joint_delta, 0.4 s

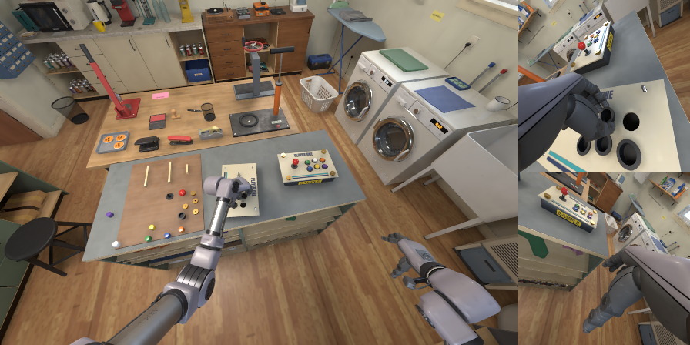R joints -30 65 126 28 -50 44, 399 -420 194, 0 0 -100, 100 0 0, 96, tips 15 -12 123, 26 105 124, 5 106 125, -16 106 122, -40 102 103. L joints 21 -5 79 19 -72 -42, 574 159 72, 0 0 -100, -75 66 0, 27, tips 16 -26 124, 22 -68 125, 5 -67 125, -12 -43 56, -28 -40 51. Torso joints 775. Base. Head 11 57. Camera 228 14 855, 53 11 -84, 20 -98 0

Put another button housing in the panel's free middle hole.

R499501500500501501500 L499499501498501503503t500502500i500498500m500498500r500500500l500500500 B500500500 E499500
